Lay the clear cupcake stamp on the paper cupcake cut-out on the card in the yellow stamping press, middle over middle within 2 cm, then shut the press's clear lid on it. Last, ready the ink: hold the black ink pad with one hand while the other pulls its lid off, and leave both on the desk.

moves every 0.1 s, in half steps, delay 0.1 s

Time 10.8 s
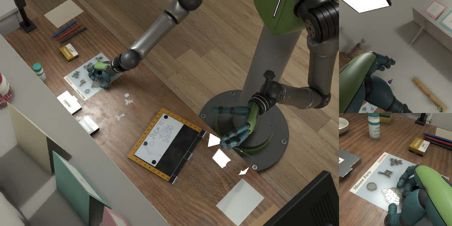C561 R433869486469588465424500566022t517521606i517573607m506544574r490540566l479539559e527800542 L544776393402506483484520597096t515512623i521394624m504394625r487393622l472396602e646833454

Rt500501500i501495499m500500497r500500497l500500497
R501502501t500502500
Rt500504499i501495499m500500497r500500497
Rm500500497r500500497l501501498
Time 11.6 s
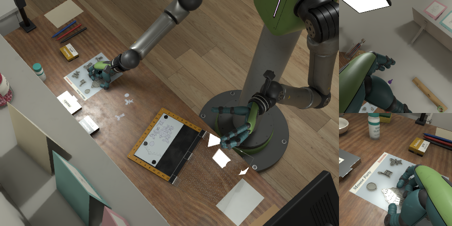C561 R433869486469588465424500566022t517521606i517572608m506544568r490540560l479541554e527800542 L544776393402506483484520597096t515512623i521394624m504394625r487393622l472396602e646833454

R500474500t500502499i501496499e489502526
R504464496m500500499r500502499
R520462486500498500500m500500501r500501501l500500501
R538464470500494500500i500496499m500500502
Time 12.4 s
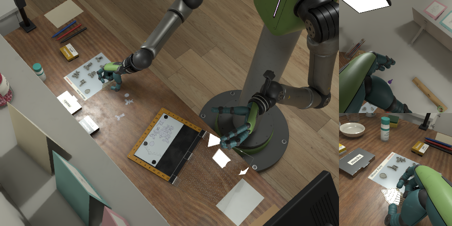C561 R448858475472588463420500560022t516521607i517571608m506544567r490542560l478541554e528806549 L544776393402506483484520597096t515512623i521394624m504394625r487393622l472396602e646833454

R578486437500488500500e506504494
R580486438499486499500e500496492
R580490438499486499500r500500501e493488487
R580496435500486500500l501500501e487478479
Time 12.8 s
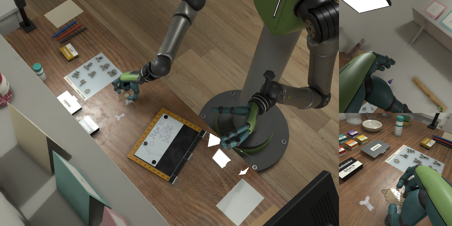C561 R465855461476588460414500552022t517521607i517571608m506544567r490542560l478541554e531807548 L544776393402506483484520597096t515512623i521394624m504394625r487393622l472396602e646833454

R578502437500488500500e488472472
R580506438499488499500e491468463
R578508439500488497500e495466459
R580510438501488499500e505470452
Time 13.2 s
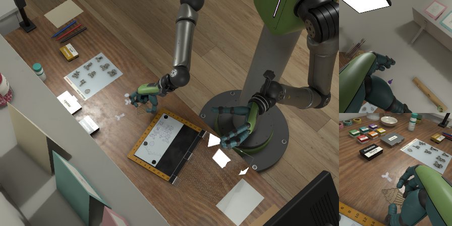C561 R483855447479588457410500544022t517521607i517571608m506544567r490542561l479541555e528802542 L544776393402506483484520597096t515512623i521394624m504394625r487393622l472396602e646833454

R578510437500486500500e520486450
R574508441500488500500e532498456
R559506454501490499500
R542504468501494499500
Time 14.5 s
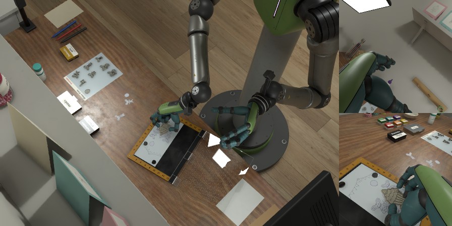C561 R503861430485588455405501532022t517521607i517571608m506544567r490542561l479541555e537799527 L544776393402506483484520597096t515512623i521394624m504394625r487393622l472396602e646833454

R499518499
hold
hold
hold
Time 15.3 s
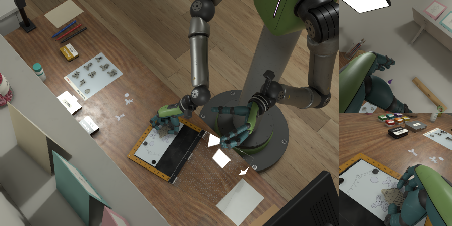C561 R502865430485588455405500532022t517521607i517571608m506544567r490542561l479541555e537798526 L544776393402506483484520597096t515512623i521394624m504394625r487393622l472396602e646833454

Re486472489
R499504501
R500506500
R500508500e508512500
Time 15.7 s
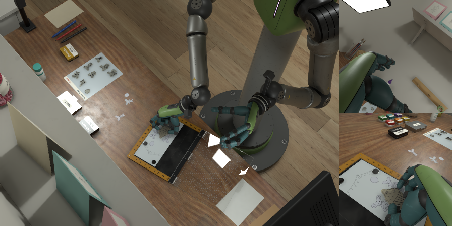C561 R502866430485588454405500532022t517521607i517571608m506544567r490542561l479541555e535793524 L544776393402506483484520597096t515512623i521394624m504394625r487393622l472396602e646833454

R500508500e510514501
R501510501e510514501
R500508500e510512501
R500500500e499498499
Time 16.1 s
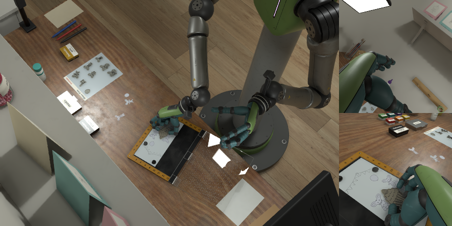C561 R502867430485588455405500532022t517521607i517571608m506544567r490542561l479541555e536796524 L544776393402506483484520597096t515512623i521394624m504394625r487393622l472396602e646833454

hold
hold
hold
hold
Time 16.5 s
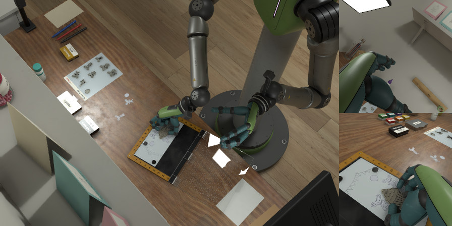C561 R502867430485588455405500532022t517521607i517571608m506544567r490542561l479541555e536795524 L544776393402506483484520597096t515512623i521394624m504394625r487393622l472396602e646833454

hold
hold
Rt500501499i500498499
Rt500501500i500499500
R500498500t500499500i500501500e503508503
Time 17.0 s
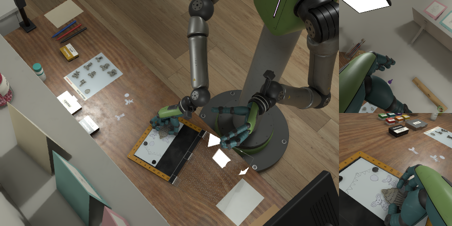C561 R502867430485588455405500532022t517521607i517571608m506544567r490542561l479541555e536795524 L544776393402506483484520597096t515512623i521394624m504394625r487393622l472396602e646833454

Rt500498500i500502500
Rt500497500i500503500
Rt499496500i499505500m500500503r500500502l500500502
Rm500500505l500499503
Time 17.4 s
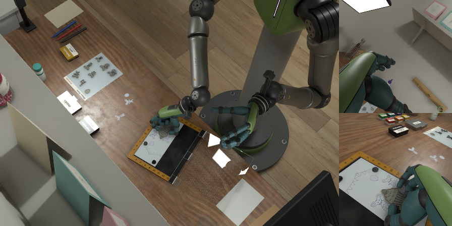C561 R502867430485588455405500532024t517519607i517573608m506544567r490542561l479541555e537796524 L544776393402506483484520597096t515512623i521394624m504394625r487393622l472396602e646833454

Rm500500505l500498503
Rm500500504r499500502l500499503
hold
Rr500500502
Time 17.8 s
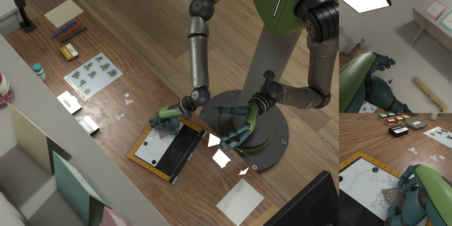C561 R502867430485588455405500532029t516516607i516577608m506544573r490542563l479539559e536796524 L544776393402506483484520597096t515512623i521394624m504394625r487393622l472396602e646833454

R500498500r500499501
R500496500r500499501e503508506
R499494501r500499501e504512507
R500490500e502508507
R501480501e496504507
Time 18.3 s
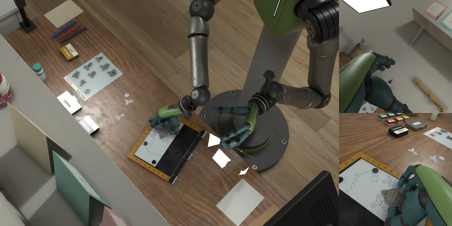C561 R502866430485588455405500532029t516516607i516577608m506544574r490541565l478539560e537797525 L544776393402506483484520597096t515512623i521394624m504394625r487393622l472396602e646833454

R503470503e489500511
R503458506
R503452508
R506460508
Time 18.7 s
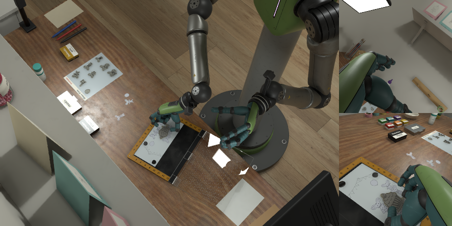C561 R503859431485588455405500532029t516516607i516577608m506544574r490540566l478539560e534797528 L544776393402506483484520597096t515512623i521394624m504394625r487393622l472396602e646833454

R504474507
hold
R500498500
hold
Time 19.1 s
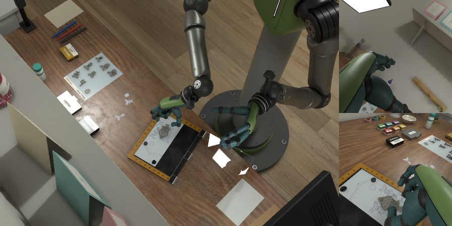C561 R504853432485588455405500531029t516516607i516577608m506544574r490540566l478539560e531796530 L544776393402506483484520597096t515512623i521394624m504394625r487393622l472396602e646833454

hold
Rt502501501i500502500
Rt522512504i500515505m500500512r500500502
Rt544531499i501534507m498520541r499502525l500499510
Rt549551486i507553495m497570548r495537552l494515537
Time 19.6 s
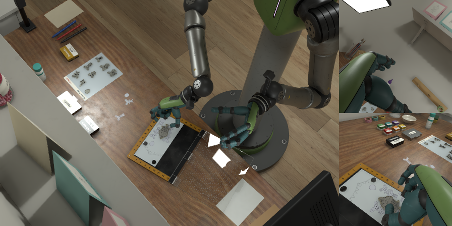C561 R504853432485588455405500532028t529522610i516586612m506543582r490540567l479539560e531796530 L544776393402506483484520597096t515512623i521394624m504394625r487393622l472396602e646833454

Rt531562471i510546487m499602518r493590539l484555541
Rt500559466i509529484m501584490r494596508l480578517
Rt486540475i505512490l483565491
Rt489518487i501503497l495531484
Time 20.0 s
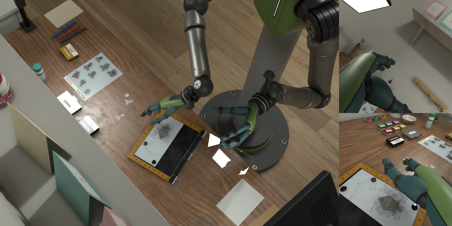C561 R504853432485588455405500532035t569592580i525640600m504644611r483630611l461602601e531796530 L544776393402506483484520597096t515512623i521394624m504394625r487393622l472396602e646833454

Rt495500502i495484515m499486509r500499501
Rt495482513i491452529m499440518r501465516l503487508
Rt486467515i492421525m500405490r505418504l510447513
Rt473457507i496428511m502417457r506412468l517424487
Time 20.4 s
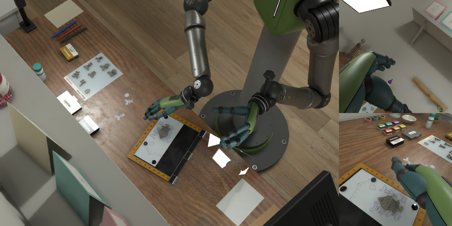C561 R504853432485588455405500532002t556592584i519612622m503608625r484617616l460610595e531796530 L544776393402506483484520597096t515512623i521394624m504394625r487393622l472396602e646833454

Rt469459495i499457499m506458452r505442451l515439462
Rt479473493i500484497m502491477l512474463
Rt489488495i500496499m500499492r501497487l504496482
Rt495495497i501496499m500500496r501499493l501499494
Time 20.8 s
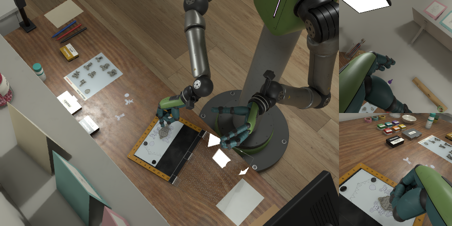C561 R504853432485588455405500532000t525548582i516553626m506544578r490541572l478539565e531796530 L544776393402506483484520597096t515512623i521394624m504394625r487393622l472396602e646833454

Rt497497499i501496499r500500495l500500495
Ri501496499r500500496 Li498500500m500513500r500505501
Ri500496499 Li496500500m500539491r500528499l501515506
Li495500500m501556468r501560478l505546502
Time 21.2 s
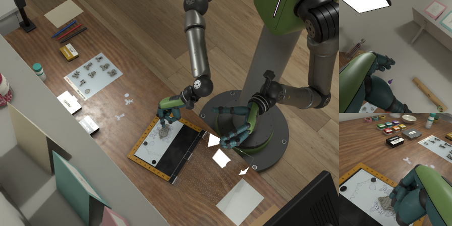C561 R504853432485588455405500531000t521544580i517549625m506544574r490540566l478538560e531796530 L544776393402506483484520597096t515512623i520394624m504402625r487397622l472396602e646833454

Ri500499500 Lm502546454r502558452l507563477
Li498500500m502523460r504534448l506547454
Lm501506479r502508467l504518458
Ll500500480
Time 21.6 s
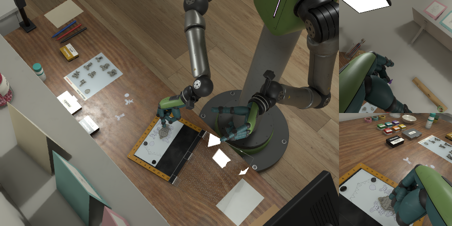C561 R504853432485588455405500532000t521544580i517548624m506544574r490540566l478538559e531796530 L544776393402506483484520597071t515512623i516396624m506456578r490460573l479463573e646833454

Ll501500496
Lr500500499l501500498e506496491
Le524488470
Ll500499497e537478450
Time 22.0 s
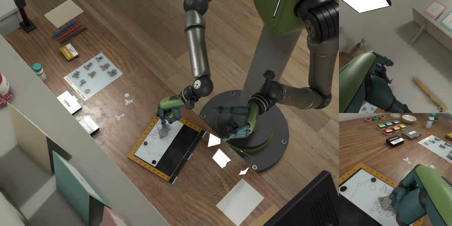C561 R504853432485588455405500532000t521544580i517548624m506544574r490540566l478538559e531796530 L544776393402506483484520597072t515512623i515395624m506457575r490460567l479462562e647833453

Ll500500499e542472443
Ll500500499e539468440
Le536464440
Le534460439
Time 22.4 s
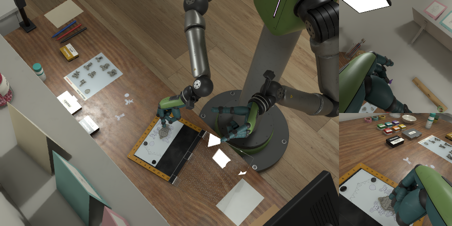C561 R504853432485588455405500531000t521544580i517548624m506544574r490540566l478538559e531796530 L544776393402506483484520597072t515512623i515395624m506457575r490460566l479461560e655827442

Lt500498500i500501500e532458439
R500500500501498501500 L501504499497502497500t500493502i500507502e529464456
L504510496496504493500t500488501i500511501
R497500500503494503500 L510520493490508487500t500486500i500515498
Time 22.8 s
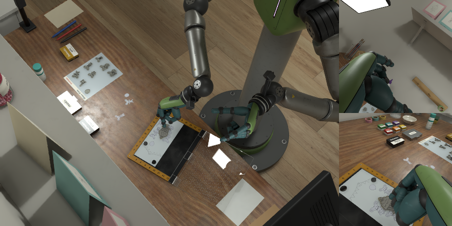C561 R504853432485588455405499531000t521544580i517548624m506544574r490540566l478538559e531796530 L544777393402507484485522596065t515508624i516399625m506457575r490460566l479461560e662819430

R494500500503490506500 L515528490483514483500t500489497i500512495
R493500502504488507500 L520534488478516479500t500491492i500511487
R493502502504484507500 L521538487478516476500t500489484i500511485e562440482
R492502500506482508500 L520538488478516476500t501490485i501510488e556438479
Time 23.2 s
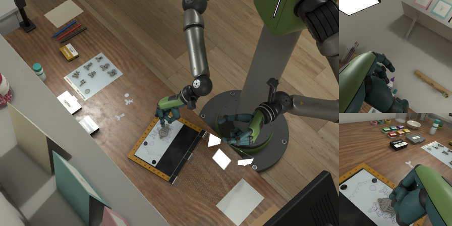C561 R502853432485589456403495523000t521544580i517548624m506544574r490540566l478538559e530796531 L548784391402519492499535594040t515492619i516418616m506457575r490460566l479461560e673810428

R492500500504482510500e496508516 L518536487478518476500t501490490i501510495e546442484
R490500502506480511500e497510517 L520536486477518475500t501489496i501509499e539446485
R490502502507480510500 L520538488477516475500t501491499i501505500e534448485
R490502499506480508500e493502513 L518538490477516478500t500497500i500503500e528450485
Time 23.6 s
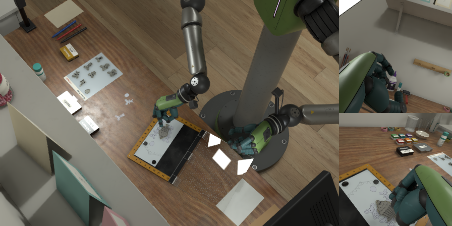C561 R500854433484590458401487508000t521544580i517548624m506544574r490540566l478538559e529797534 L552793388407537500519549585020t517478607i517430608m506457575r490460566l479461560e684797424

R492502500504482510500e497512517 L518538487477518478500i500501500e522452486
R492502503504482510500e497510517 L518538487477518475500t500501500e518454484
R492500500504480510500 L518538487478516476500t500500499i500501499e514456483
R489500500506480511500 L517538488478516476500t500495498i501507498m500500498r500499498l500500499e510456481
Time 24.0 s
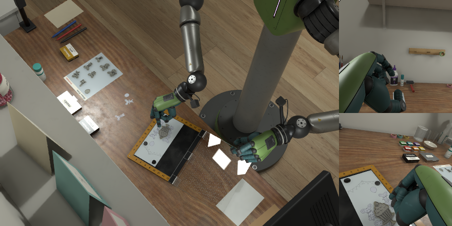C561 R498854433484590460402480493000t521544580i517548624m506544574r490540566l478538559e527798538 L557802386416553505540557572017t517477607i517431608m506457575r490460566l479461560e689787420

R490502502506482511500e493500513 L518538490477518475500t500498500i500501500m500499500r500499500l500499500
R492502500506482508500e499510516 L518538490478518476500t501494499i501505499m500500499r500500499l500500499
R492502500506480508500e496508516 L515538490478516476500t500500501i499497501m500500501r500500501l500500501
R490502502506480511500 L515538490478516476500
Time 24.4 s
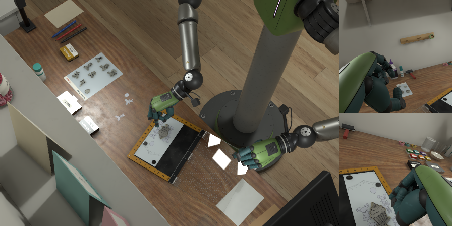C561 R496854433483591461406473478000t521544580i517548624m506544574r490540566l478538559e526798541 L561812384427569505559559555011t517472606i518436607m506457573r490460565l479461559e690778416

R492500500504482510500 L515538490478518476500
R494500500504486507500 L513530493481514482500
R496502501503490506500 L508520494489508489500e497490494
R496500501501492504500e502506507 L507514496491506492500e499498499
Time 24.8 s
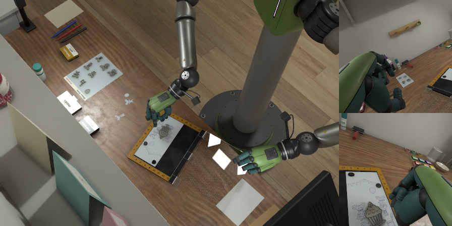C561 R495855433481591463412468466000t521544580i517548624m506544574r490540566l478538559e524797543 L565819382439579502573556539014t517474607i517432608m506457574r490460566l479461560e689770412

R497500500503494503500e503508506 L507514496493506490500e499500499
R497500500503494503500e503506506 L506514497493506490500e499498499
R497500500501492504500e500504506 L507516496490506490500e497498497
R494502500503488506500 L510524496486510486500e497502497
